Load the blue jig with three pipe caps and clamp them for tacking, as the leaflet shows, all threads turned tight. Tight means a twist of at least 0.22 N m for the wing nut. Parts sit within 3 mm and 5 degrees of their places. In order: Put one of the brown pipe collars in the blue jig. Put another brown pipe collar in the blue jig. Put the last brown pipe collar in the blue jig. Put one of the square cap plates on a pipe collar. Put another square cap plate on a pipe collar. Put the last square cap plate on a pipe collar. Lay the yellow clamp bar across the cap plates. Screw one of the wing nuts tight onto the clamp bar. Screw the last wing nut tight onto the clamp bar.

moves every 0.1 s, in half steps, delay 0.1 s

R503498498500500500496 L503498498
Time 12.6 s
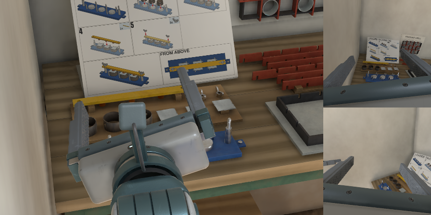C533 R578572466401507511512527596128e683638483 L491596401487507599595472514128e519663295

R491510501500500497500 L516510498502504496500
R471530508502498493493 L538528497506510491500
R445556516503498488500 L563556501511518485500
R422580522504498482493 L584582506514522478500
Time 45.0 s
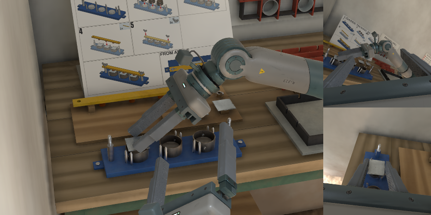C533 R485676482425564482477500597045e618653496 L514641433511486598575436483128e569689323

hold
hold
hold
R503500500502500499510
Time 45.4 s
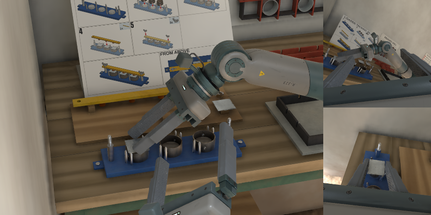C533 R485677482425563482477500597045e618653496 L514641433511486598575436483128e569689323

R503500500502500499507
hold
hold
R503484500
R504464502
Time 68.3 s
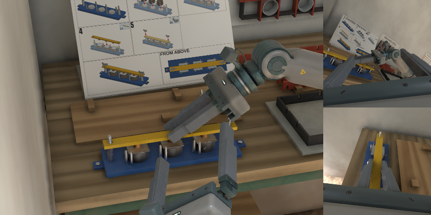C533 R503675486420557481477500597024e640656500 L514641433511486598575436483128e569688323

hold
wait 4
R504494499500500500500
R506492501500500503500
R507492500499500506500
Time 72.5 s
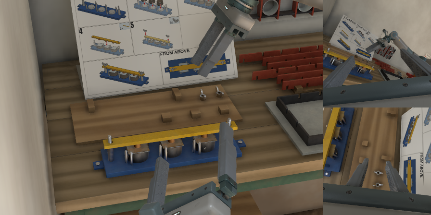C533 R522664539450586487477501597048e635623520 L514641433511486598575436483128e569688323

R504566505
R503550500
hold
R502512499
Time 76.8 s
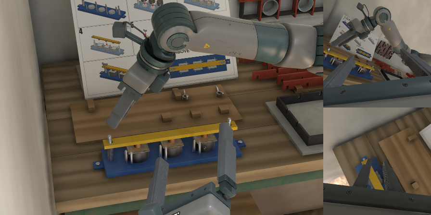C533 R474665485455587519540500592031e585627491 L514641433511486598575436483128e569689323

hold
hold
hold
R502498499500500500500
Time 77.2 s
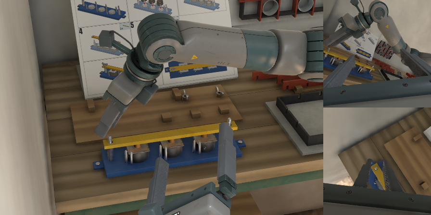C533 R470666480456587522544500590031e580627486 L514641433511486598575436483128e569689323

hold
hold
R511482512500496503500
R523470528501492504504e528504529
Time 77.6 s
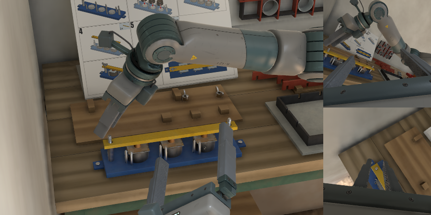C533 R470666480456587522544500590031e580627486 L514641433511486598575436483128e569689323

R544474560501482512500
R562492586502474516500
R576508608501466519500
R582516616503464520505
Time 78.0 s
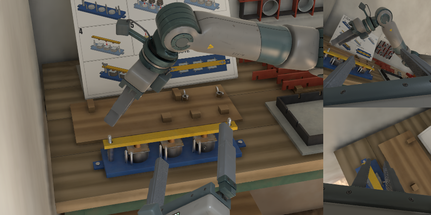C533 R476664489449584518536501593035e588629493 L514641433511486598575436483128e569689323

R583516618503462520500
R585518616503462520503
R585518616503462520500
R586518618501464522503
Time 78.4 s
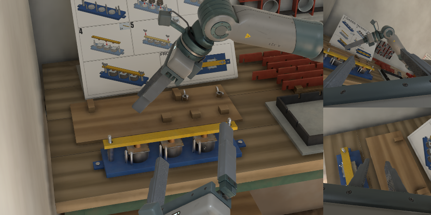C533 R489667507438578508516503599043e610634506 L514641433511486598575436483128e569689323

R586518618501464522500
R588518617501464522503
R586516615504464522500
R584516612504464522500
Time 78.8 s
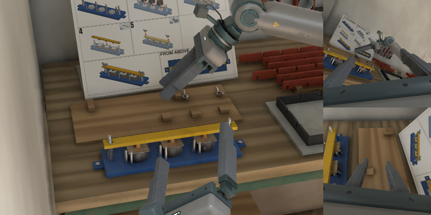C533 R502670525429571495496503600049e630635513 L514641433511486598575436483128e569689323

R570520593503470518500
R553522570503478515500
R531518539501486509500
hold
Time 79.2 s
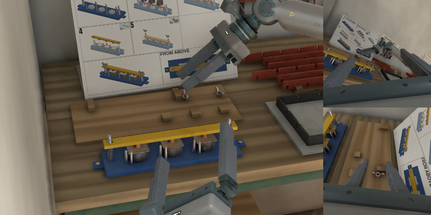C533 R513673540424564484480501598049e640636515 L514641433511486598575436483128e569689323

hold
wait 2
R502498499
R502500499
R502514499
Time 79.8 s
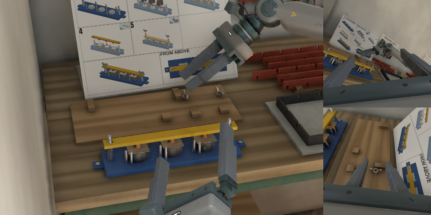C533 R514674541424563483478500598049e641636515 L514641433511486598575436483128e569689323

R502530499501498502500
R502542499
R500544500
R500538500
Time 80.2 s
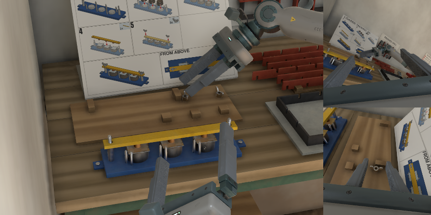C533 R514679541424563483477500597049e641638514 L514641433511486598575436483128e569689323

R500528497
R500516497
hold
hold
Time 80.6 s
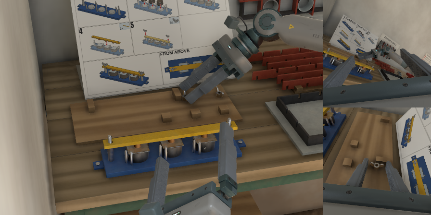C533 R514684541424562483477500597049e640640512 L514641433511486598575436483128e569689323

hold
R502498499500500500482
hold
hold
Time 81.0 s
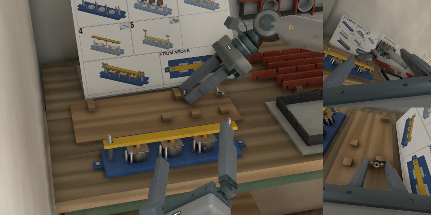C533 R514684541424562483477500597037e640640512 L514641433511486598575436483128e569689323

hold
R500494497
R500474497500500500491
R502452493
R513432473
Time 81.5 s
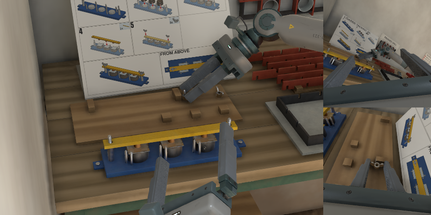C533 R514683541424562483477500597037e640640512 L514641433511486598575436483128e569689323

R526428444500502500500
R542438415e569500507
R551452394500502500500
R556462383500502500500
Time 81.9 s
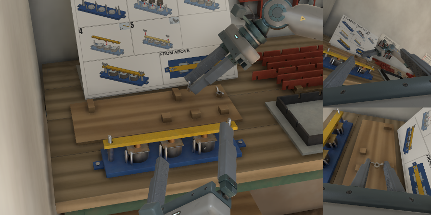C533 R518673533424563484479499598037e647638515 L514641433511486598575436483128e569689323

R558468379
R558470376497502500500
R558470376497502500500
R558470376497504500500
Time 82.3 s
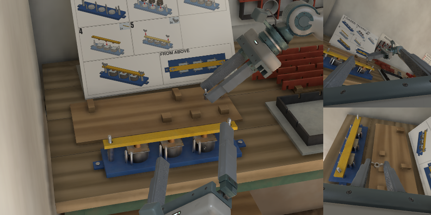C533 R526668515424563485480499598037e659640514 L514641433511486598575436483128e569688323

R556472383
R545486403
R534498428
R519506459500500500500
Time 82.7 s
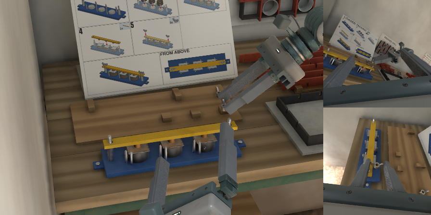C533 R534664498423563486482500598037e668642512 L514641433511486598575436483128e569688323

R509506479
hold
hold
R500498497
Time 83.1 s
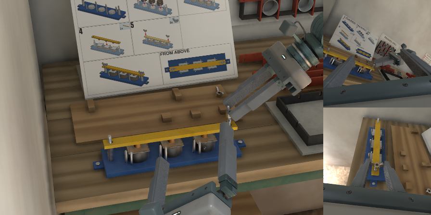C533 R536665494423563486482500598037e670643510 L514641433511486598575436483128e569688323

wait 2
R502502499
R502506499
R502510499
R500512497
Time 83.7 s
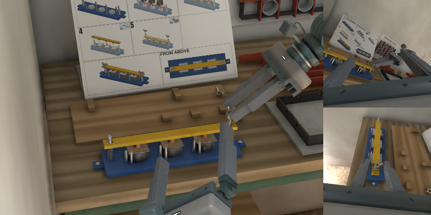C533 R536666494423563486482500598037e670644510 L514641433511486598575436483128e569688323

R500512497
R500512497
R502512499
R502512499
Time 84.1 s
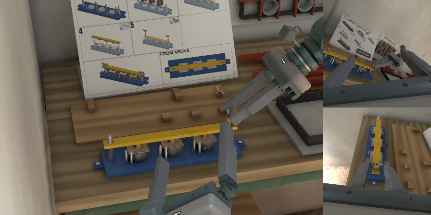C533 R536668494424563486482500598037e670645509 L514641433511486598575436483128e569688323

R502512499
R500512497501504502500
R500508497500516500500
R500498497500500500500
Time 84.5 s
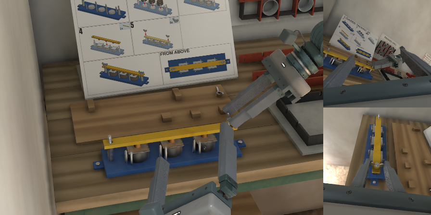C533 R536670494423562487483500599037e671646509 L514641433511486598575436483128e569688323

hold
hold
hold
hold
